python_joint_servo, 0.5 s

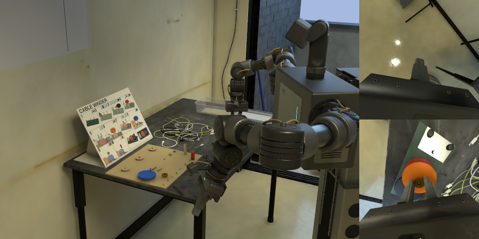R joints 80 115 -100 99 -71 1 168, 141 -707 98, -1 0 -100, 100 -6 -1, 25. L joints 105 47 -105 129 -77 -19 -9, 507 291 202, 42 0 -91, 0 -100 0, 0. Torso joints 706. Base. Camera 699 1454 925, -11 -93 -34, -99 12 0
right.servo_j([1.392, 2.002, -1.737, 1.735, -1.241, 0.023, 2.929])
right.gripper.move(0.025)
left.servo_j([1.825, 0.815, -1.832, 2.252, -1.341, -0.340, -0.156])
left.gripper.move(0.000)
torso.move(0.706)
base.move(0.000, 0.000, 0.000)

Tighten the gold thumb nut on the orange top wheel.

right.servo_j([1.391, 2.000, -1.738, 1.732, -1.238, 0.023, 2.925])
right.gripper.move(0.040)
